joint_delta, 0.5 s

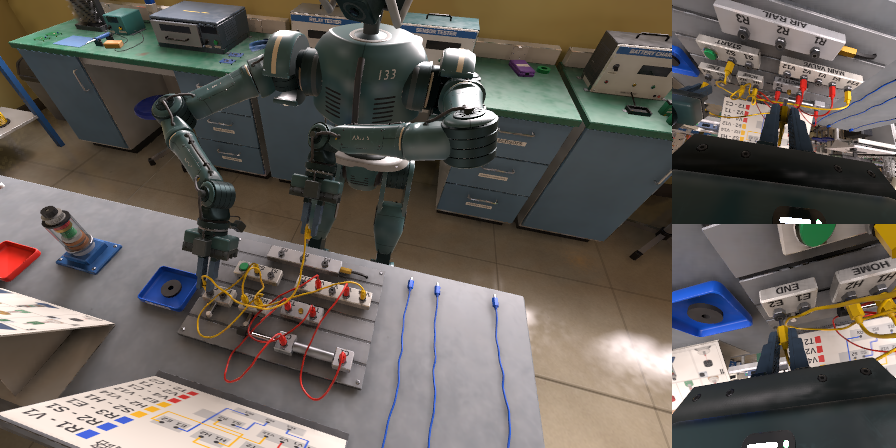R joints 68 53 -85 104 37 -59 65, 572 -242 79, 66 0 -76, 0 100 0, 13. L joints 101 5 -106 116 56 -87 116, 417 -39 163, 65 0 -76, 0 100 0, 13. Torso joints 386. Base. Camera 860 141 710, -65 -17 -74, -27 96 1

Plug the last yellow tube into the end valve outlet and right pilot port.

R488497498494481509508487 L500500500499500501499487
